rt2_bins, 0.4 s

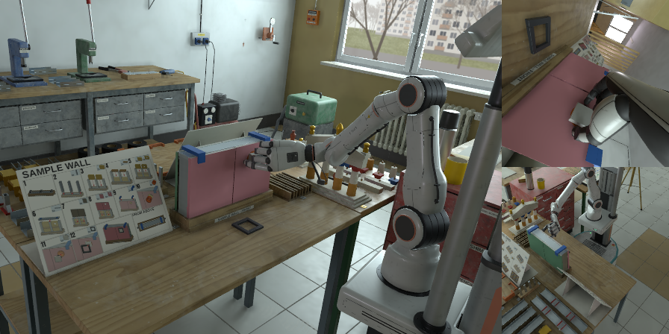R 690 -66 204, 96 -11 -26, 11 99 1, 44, tips 22 21 177, 21 110 178, 9 62 105, -14 57 94, -30 55 85. Base. Camera -182 1142 759, 55 -75 -36, -78 -62 9

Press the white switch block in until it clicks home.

0 108 132 128 130 129 129 178 128 132 128 128 128 128 128 128 128 128 128 128 128 128 128 128 128 128
